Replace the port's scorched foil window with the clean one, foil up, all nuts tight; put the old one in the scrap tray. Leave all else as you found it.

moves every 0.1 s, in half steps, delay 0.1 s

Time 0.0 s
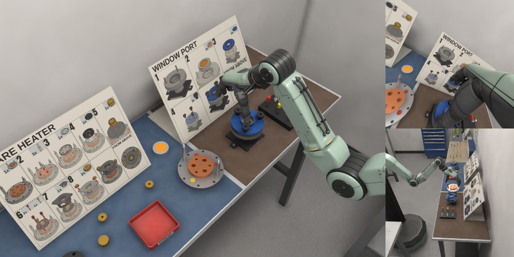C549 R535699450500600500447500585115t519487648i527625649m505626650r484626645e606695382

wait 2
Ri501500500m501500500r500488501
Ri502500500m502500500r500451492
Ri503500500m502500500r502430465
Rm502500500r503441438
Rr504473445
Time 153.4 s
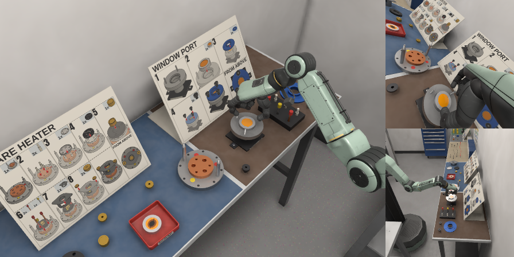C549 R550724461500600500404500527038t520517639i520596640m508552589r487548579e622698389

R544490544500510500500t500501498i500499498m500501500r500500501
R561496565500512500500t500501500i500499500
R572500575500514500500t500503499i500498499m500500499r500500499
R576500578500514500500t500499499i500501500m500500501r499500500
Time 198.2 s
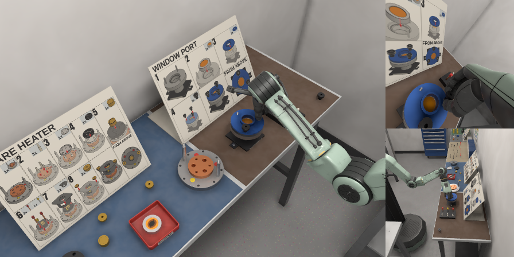C549 R562723464500600500545500590018t519538648i530575650m508575649r487552567e610698380

Rt501493501r500496508
Rt501495501i500503500r500497508
Rr500499506
Rr500501504
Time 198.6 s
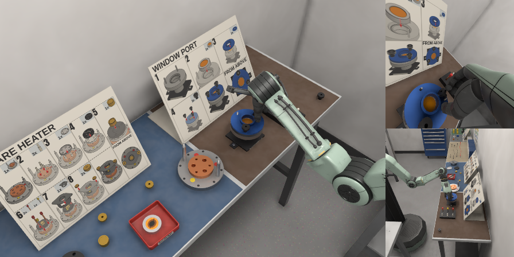C549 R562723464500600500544500590034t519530649i530583650m509583650r487548575e610698380

Rr500501503
hold
hold
R501498502
hold
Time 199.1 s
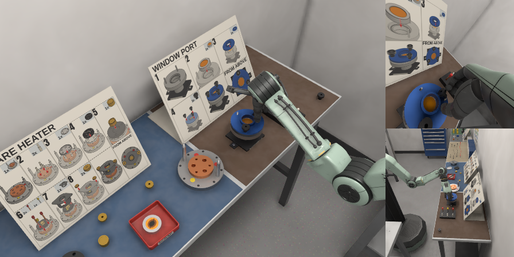C549 R562723464500600500544500590035t520529649i530583650m509583650r487549579e610698380

R500498500
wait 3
Rt500498500i501502500m500502500
Rt500496500i501504500m500505500
Rt500496500
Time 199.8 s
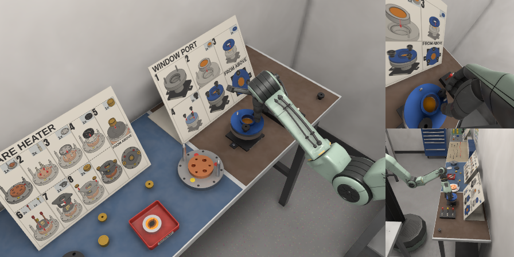C549 R562723464500600500544500590036t520529649i530584650m509584650r487549579e610698380

hold
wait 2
Rt500504500i500498500m500498500
Rt500503500i499500500m500499500
Rt500507499i499498500m500498500r500500499
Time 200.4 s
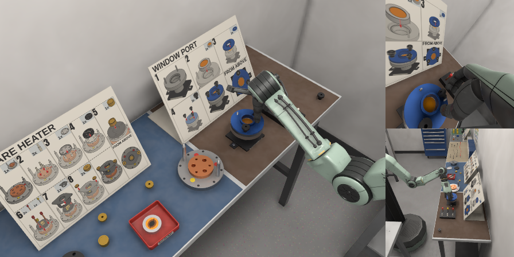C549 R562723464500600500544500590041t520527649i531586650m509587650r487549579e610698380

Rt500501500i500499500r500499500
Rt500502500
Rt500506499i500497500m500497499r500500499
Rt500499500i500499500m500499500r500500501
Ri500499500m500498500r500500501
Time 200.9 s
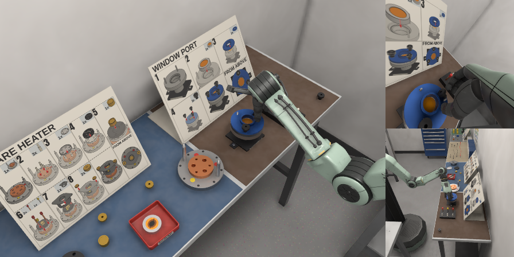C549 R562723464500600500544500590035t520531649i531585650m509585649r487548579e610698380

Rr500500501
hold
hold
R500488500
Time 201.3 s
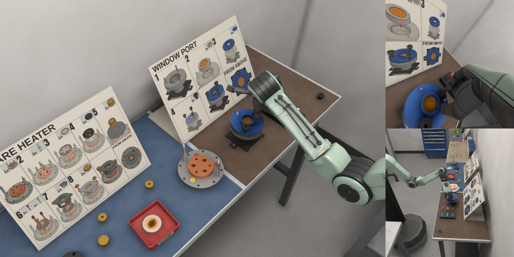C549 R562723464500600500544500590035t519529649i531584650m508583649r487548580e610698380

R500478500497500499500
R495482504493502488500
R489492509488504477500
R485494511486502473500
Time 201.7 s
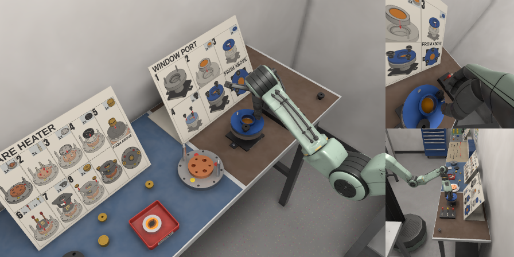C549 R561719464506600497545500589036t519529649i531584650m508583649r487548580e607696382

R487494510486502473500
R487494510488502473500
R489494509488502473500
R489494509486504473500
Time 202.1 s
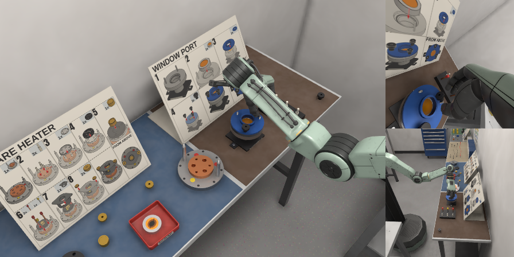C549 R559718466527595486547500588036t519529649i531584650m508583649r487548580e597685389

R489496509487504475500
R489496509489502481500
R492496506491500484500
R493496505492500486500
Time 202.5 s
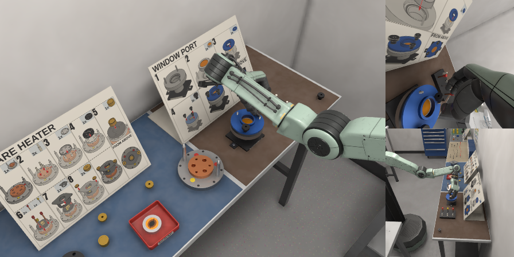C549 R558717468542587476549500587036t519529649i531584650m508583649r487548580e588671396

R495498504493502488500
R496498502497500493500
R498500501499500498500
hold
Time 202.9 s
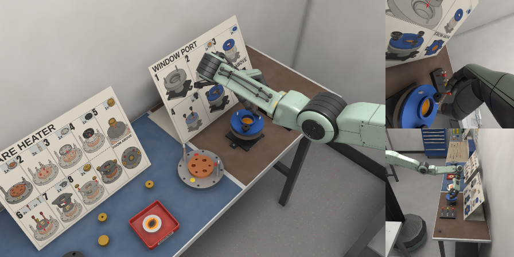C549 R557716468549583472550500587036t519529649i531584650m508583649r487548580e582659400

hold
Ri500501500
Rt500494501i499508502m499493496
Rt500480503i496520503m498479481
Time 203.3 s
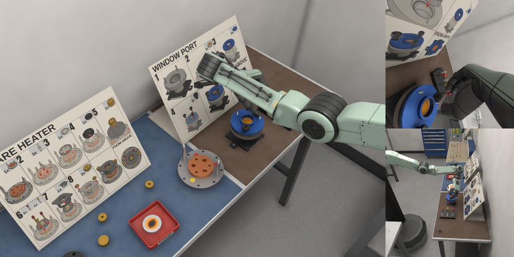C549 R557717468548583472550500587036t519529649i531584650m508583649r487548580e582659400

Rt500471501i495532500m499470457
Rt501470499i493528498m500481453
Rt501479497i494517497m501492464
Rt500486497i494509497
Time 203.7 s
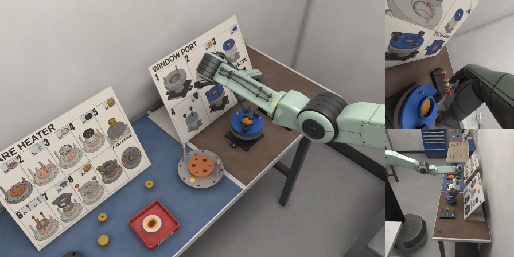C549 R557717468548583472550500587070t520497650i524619651m507554601r487548580e582659400

Rm501499493
Ri498505498
hold
Rt500501500i500499500
Rt500505501i500495500
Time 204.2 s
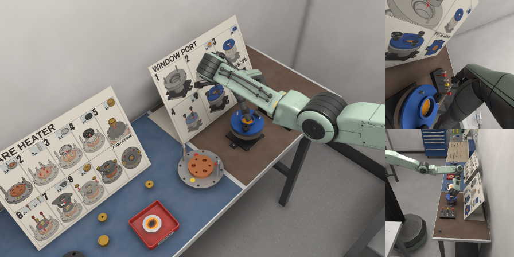C549 R557717468548583472550500587081t519487648i520622650m508553590r487548580e582659400

Rt500508501i500492500
Rt500510501i500494499
Rt500510500
Rt500510500i500495499
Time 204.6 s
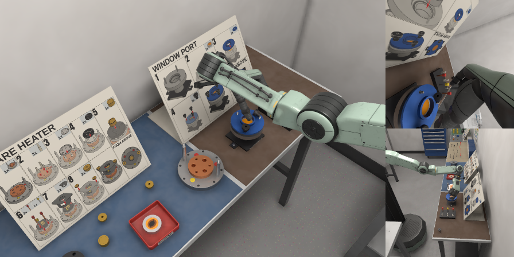C549 R557717468548583472550500587067t520495649i520611651m508553590r487548580e582659400

Rt500510500i500493500
Rt500511500i500490500
Rt500511500i500489500
Rt500510500i500489500
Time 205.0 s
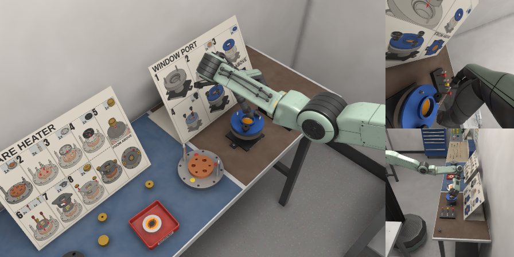C549 R557717468548583472550500587050t520508649i520603650m508553590r487548580e582659400

Rt500510500i500489500
Rt500510500i500490500
Rt500509500i500495500
Rt500502500i500497500
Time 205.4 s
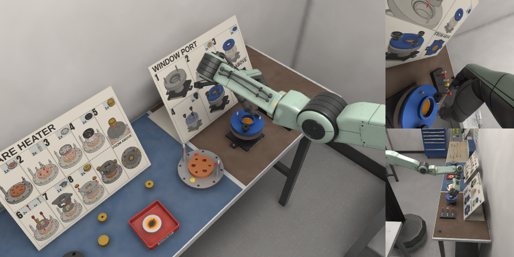C549 R557717468548583472550500587031t520521649i520589650m508553590r487548580e582659400

Rt500503500
Rt500502499i500494499m500500499r500500499
Rt500501500i500499500r500501500
R500508500t500501500r500501500
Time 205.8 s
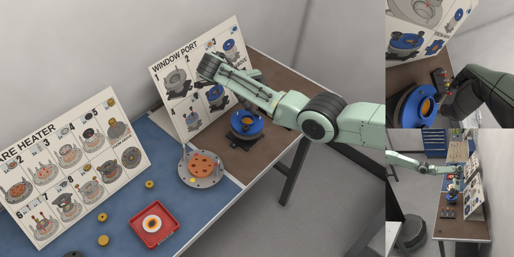C549 R557717468548583472550500587022t520527648i520584650m508553590r487548579e582659400

R500516500r500500501
R500518500
R500514500
R500510500
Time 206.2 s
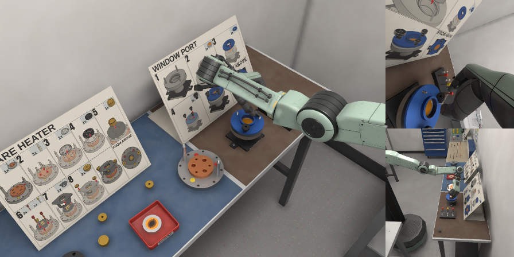C549 R557720468549583472550500587023t520527649i520585650m508553589r487549580e582658401

hold
hold
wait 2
R500504500
R500508500
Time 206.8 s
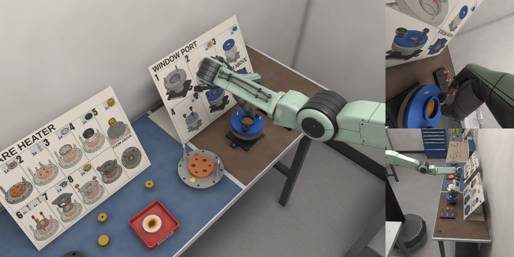C549 R557721468548583472550500587023t520527649i520585650m508553589r487548580e582658401

R500510500
R500510500
R500510500
R500510500
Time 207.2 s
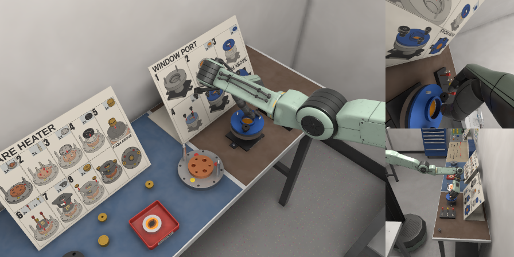C549 R557723468549583472550500587023t520527649i520585650m508553589r487548580e581657401

hold
hold
Rt500502500i500498500
Rt500505500i500494500
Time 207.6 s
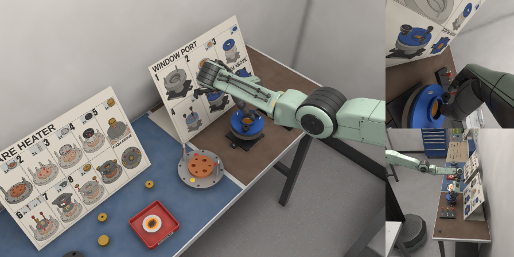C549 R557724468548583472550500587023t520527649i520585650m508553589r487548580e581656401

Rt500509500i501491500
Rt500510500i501489500
Rt500511500i501494500
Rt500504500i500497500
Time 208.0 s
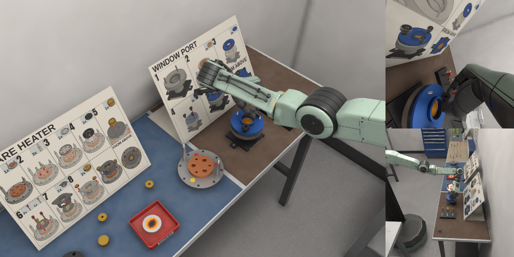C549 R557724468548583472550500587011t520534649i521577650m508553589r487548580e581656401

Rt500503498i501495498r500500499
Rt500508497i501489497m500500497r500500497
Rt501514496i502484495m500500496r500500496
Rt501515496i502484495r500500496
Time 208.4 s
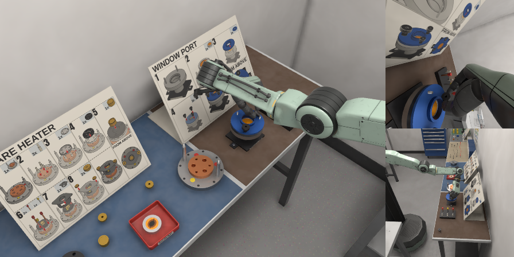C549 R557724468548583472550500587009t520535649i521575650m508553589r487549579e581656401

Rt502515496m500500496r500500496
R500502500m500500496r500500497
Rt501510497i501489497m500500496r500500497
Rt502512497i502488497m500500496r500501497
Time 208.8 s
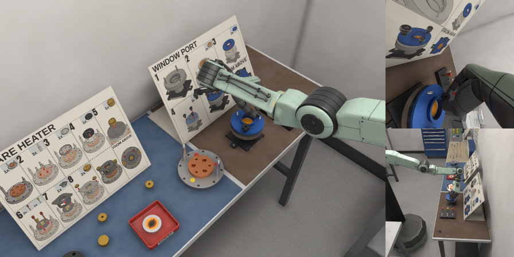C549 R557724468548583472550500587008t519536648i521574650m508553583r487549574e581656402

Rt502513496i502486496m500500496r500501497
Rt502515496i503484495r500501497
Rm500500497r500501497
Rm500501497
